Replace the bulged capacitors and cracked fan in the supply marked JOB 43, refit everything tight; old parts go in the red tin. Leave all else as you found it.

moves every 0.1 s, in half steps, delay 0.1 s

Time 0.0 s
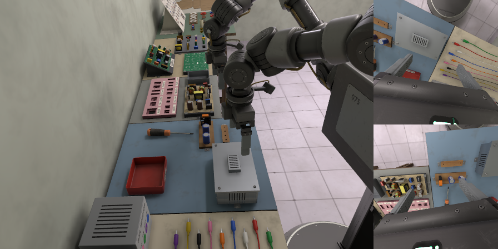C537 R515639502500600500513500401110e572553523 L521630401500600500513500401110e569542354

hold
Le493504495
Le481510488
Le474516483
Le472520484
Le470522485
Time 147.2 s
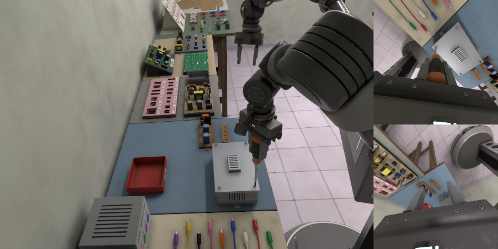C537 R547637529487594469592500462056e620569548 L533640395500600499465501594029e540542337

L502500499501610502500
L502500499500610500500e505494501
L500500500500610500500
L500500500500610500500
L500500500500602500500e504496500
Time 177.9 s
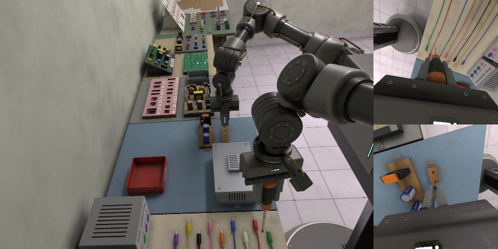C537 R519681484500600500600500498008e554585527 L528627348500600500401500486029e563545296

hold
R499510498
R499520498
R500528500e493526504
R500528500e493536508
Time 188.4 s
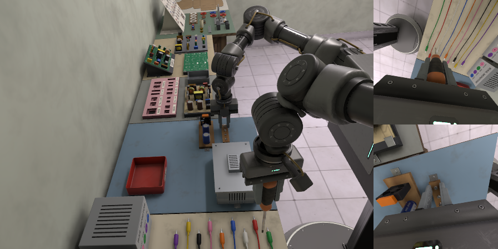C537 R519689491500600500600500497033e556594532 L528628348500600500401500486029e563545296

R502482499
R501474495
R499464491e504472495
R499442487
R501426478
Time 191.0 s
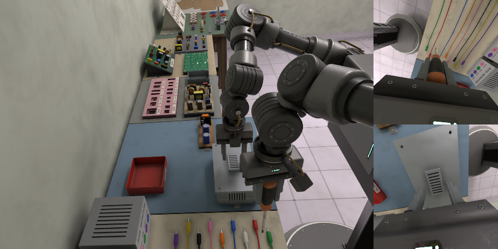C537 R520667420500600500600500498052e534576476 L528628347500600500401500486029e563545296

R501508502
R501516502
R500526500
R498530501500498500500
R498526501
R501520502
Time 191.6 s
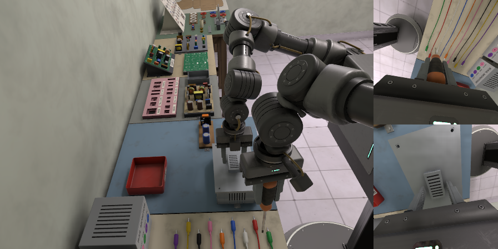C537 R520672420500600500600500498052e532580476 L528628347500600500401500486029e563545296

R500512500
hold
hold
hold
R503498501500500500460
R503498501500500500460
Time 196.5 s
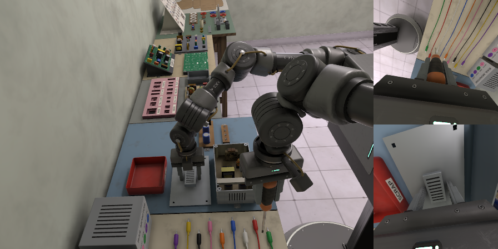C537 R481689421500600500600500498053e527598458 L528628347500600500401500486029e563545296

R502468499
R507464496
R515460494e508464507
R525444488e513450506
R533430486500498500500
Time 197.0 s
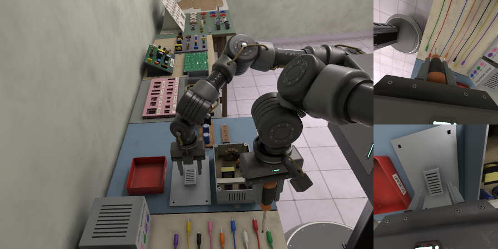C537 R483680420500600500600500498053e529589459 L528628347500600500401500486029e563545296

R538434483500488500500
R540450482500474500500
R542472481499456498500
R544490480499444498500
R545498479499438498500
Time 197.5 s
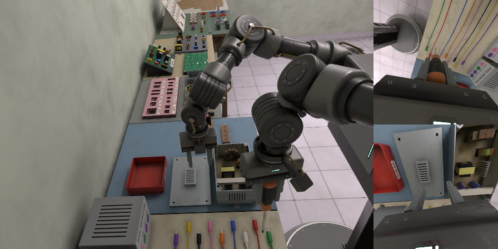C537 R494667415500600500598500522053e532578462 L528628347500600500401500486029e563545296

R544498480500436500500
R544500480500434500500
R545500481500434500500e511476491
R544500480500434500500e512474489
R544500480500436500500e512478489
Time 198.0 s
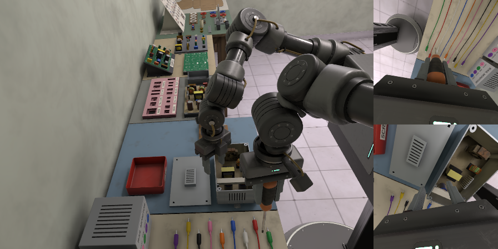C537 R505667410500600500569500573053e535573460 L528628347500600500401500486029e563545296

R542500481500436500500e510482490
R543500482499438498500e511482487
R540498482499440498500e511482487
R537500484500448500500
R528500489500460500500
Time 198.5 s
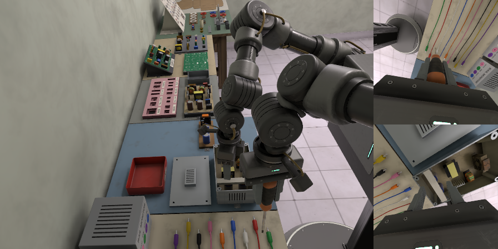C537 R516667405500600500518500598053e538568457 L528628347500600500401500486029e563545296

R517500493500476500500
R507500496500490500500
R502500499
hold
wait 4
R500510500
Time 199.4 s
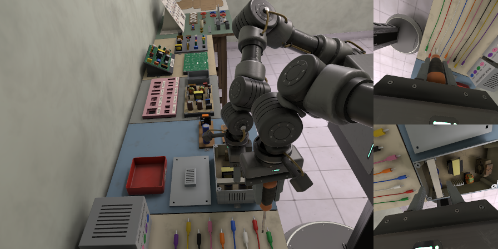C537 R519667403500600500503500600053e538567456 L528628347500600500401500486029e563545296

R500522500500498500500
R501534502
R499538503
R500536500
R500528500
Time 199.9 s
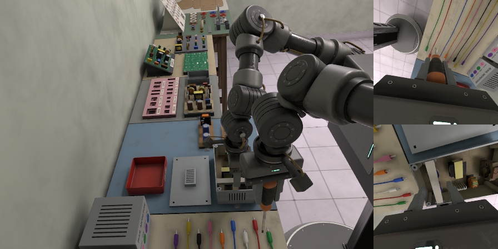C537 R519675404500600500502500600053e536573455 L528628347500600500401500486029e563545296

R502516499
hold
R501500502
hold
hold
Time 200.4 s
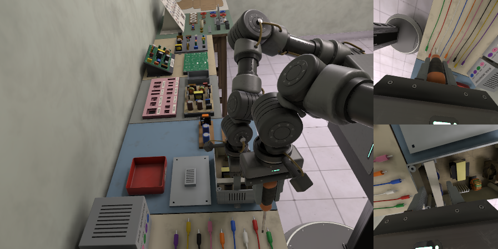C537 R519677404500600500502500600053e535574455 L528628347500600500401500486029e563545296

hold
R500500500500500500460
R500500500500500500460
R500500500500500500460
R500500500500500500460
R500498500500500500466
hold
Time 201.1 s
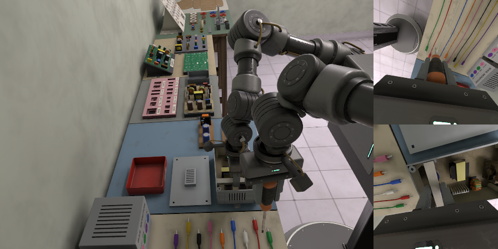C537 R519678404500600500502500600019e535574455 L528628347500600500401500486029e563545296

hold
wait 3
R500494500
R500488500
R502480499
R497474499
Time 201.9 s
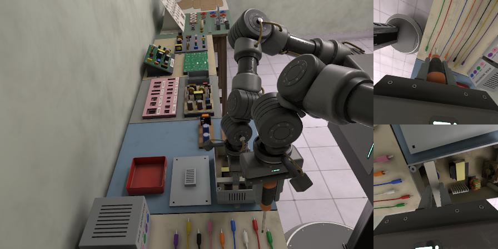C537 R519676404500600500502500600019e535573455 L528628347500600500401500486029e563545296

R474470499
R446472499
R422484496e501502474
R405494495e497514463
R395498493e490534458
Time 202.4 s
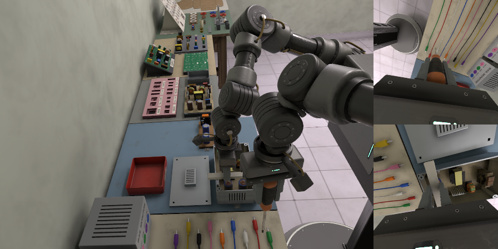C537 R507670403501600500502500600019e536572451 L528627348500600500401500486029e563545296

R396500495e484556456
R401506497e485566446
R413516497e489572437
R447540496501498502500e489570456
R479566496e487562482
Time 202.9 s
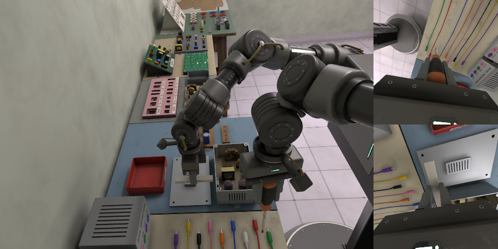C537 R482672402501600500502500600019e533589437 L528628347500600500401500486029e563545296

R497578499e486560499
R501572502e488554503
R501554502e492538502
R500532500e496524500
R500514500
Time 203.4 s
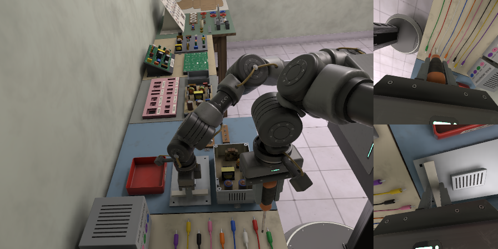C537 R481689401500600500502500600019e530601437 L528628348500600500401500486029e563545296

hold
hold
hold
R500500500500500500523
hold
hold
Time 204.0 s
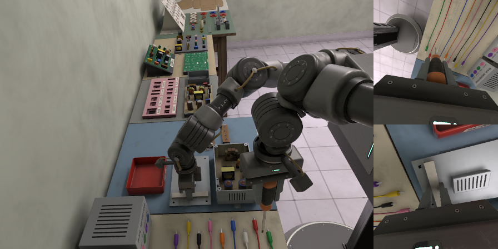C537 R481690401500600500501500600021e530601437 L528628347500600500401500486029e563545296

hold
hold
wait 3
R502492499
R500484500
R501476502
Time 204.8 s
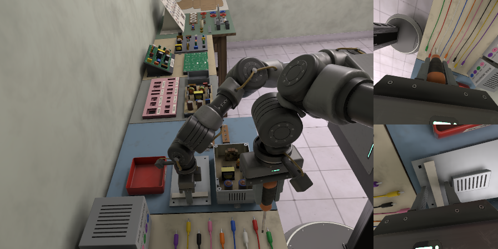C537 R481689401500600500501500600042e530600437 L528628347500600500401500486029e563545296

R501472502
R504466500
R507462500
R517448502
R530438504
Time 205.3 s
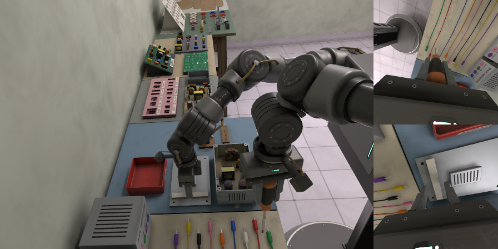C537 R482680401500600500501500600042e531593439 L528628347500600500401500486029e563545296

R558450504
R585474507
R603490508
R606500508499502498500
R594518506e496496546
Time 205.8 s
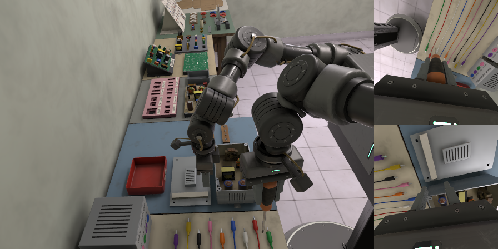C537 R501671403499600500501500600042e531583456 L528628348500600500401500486029e563545296

R571536503
R540554502
R514560501
R503550501
R500532500
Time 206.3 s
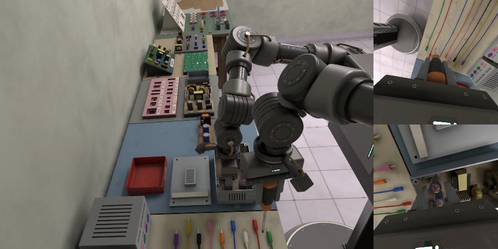C537 R513683404500600500502500600042e529590458 L528628347500600500401500486029e563545296

R500516500
hold
hold
hold
R500498500500500500460
R503498501500500500460
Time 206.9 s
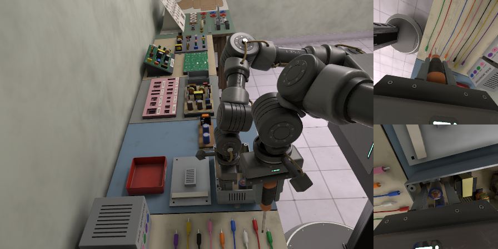C537 R513686404500600500502500600042e528591458 L528628347500600500401500486029e563545296

R503500501500500500460
R500500500500500500470
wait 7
R500492500
R500482500
R500470500
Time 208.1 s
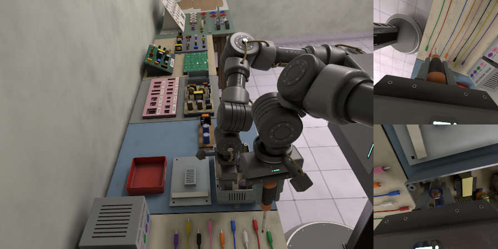C537 R513686404501600500502500600029e528591458 L528628347500600500401500486029e563545296

R500456500
R500436500
R497428502501500502500
R473432506501500509500
R444446511500500521500
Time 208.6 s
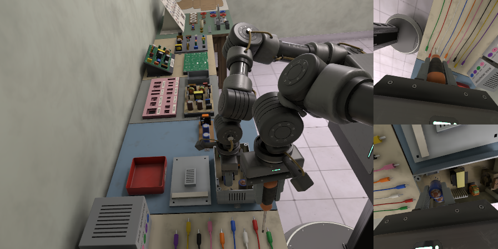C537 R513673404500600500502500600029e531583459 L528627347500600500401500486029e563545296

R410468520502500536500e512472505
R380484525502500547500e506484503
R368494527502500552500e500500504
R365494529500500553500e495510507
R371498528500500548500e491520505
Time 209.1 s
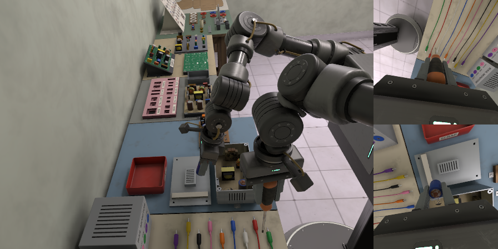C537 R488665408468595501502500600029e533577460 L528627347500600500401500486029e563545296

R377504527501500541500
R391516523502500527500
R408528520502500515500
R433526515
R458520510
